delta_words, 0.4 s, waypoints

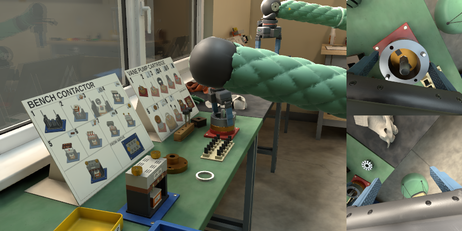R 439 193 1558, 0 100 -1, 87 0 49, 110. L 193 407 1252, 16 99 6, 33 0 -94, 110. Camera 474, 0 30 95, 100 1 0

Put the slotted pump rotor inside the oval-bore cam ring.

R left 1 down 1 tipaway 0 L left 1 up 7 tipaway 0 open 1
